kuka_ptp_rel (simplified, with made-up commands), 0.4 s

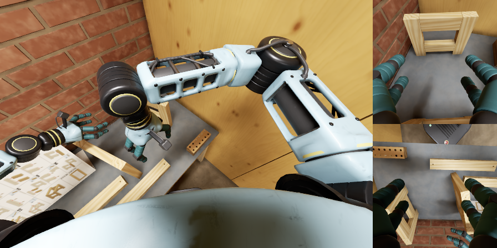R joints 93 3 -84 110 95 -94 -26, 289 77 1225, 0 0 -100, -67 74 0, 84, tips 19 -50 131, 19 50 131, -19 50 131, -19 -50 131. L joints -58 76 31 113 120 -19 31, 469 347 1108, 68 -47 -56, -58 -81 -2, 84, tips 19 50 131, 19 -50 131, -19 -50 131, -19 50 131. Torso joints 914. Base. Camera 122 -6 1598, 51 -7 -86, -13 -99 0

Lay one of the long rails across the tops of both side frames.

R: PTP_REL {A1 -0.02, A2 -0.04, A3 -0.03, A4 -0.09, A5 -0.02, A6 0.01, A7 -0.06}
R: GRIP(84.0)
L: PTP_REL {A1 -2.49, A2 -10.24, A3 8.37, A4 2.98, A5 -10.34, A6 -9.10, A7 3.22}
L: GRIP(75.0)
L: SET_thumb({thumb_x 0.0, thumb_y -2.6, thumb_z 0.0})
L: SET_index({index_x 0.0, index_y 1.9, index_z 0.1})
L: SET_middle({middle_x 0.0, middle_y 1.6, middle_z 0.0})
L: SET_ring({ring_x 0.0, ring_y -1.7, ring_z 0.0})
